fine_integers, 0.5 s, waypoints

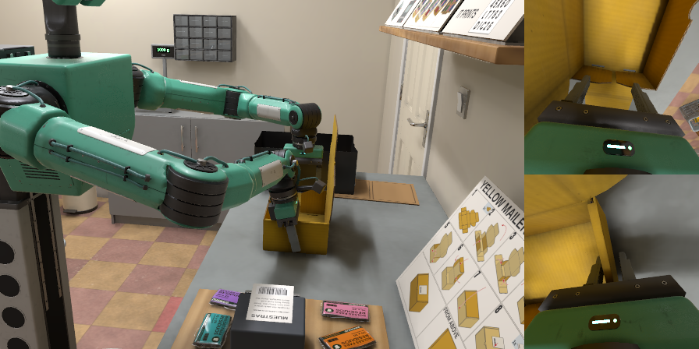R 609 22 26, 26 1 -97, 1 -100 -1, 28. L 602 263 92, 1 0 -100, -100 -1 -1, 79. Base. Camera 672 -1046 565, -13 94 -32, 99 15 2
60874,2210,2611,-31060,-152,-4109,2837,60243,26336,9219,-22266,22087,-55,7870,0,0,0

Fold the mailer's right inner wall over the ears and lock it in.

61040,1738,2151,-31067,-149,-4088,37,60730,27064,11340,-23067,21366,82,7070,-9,-6,-2
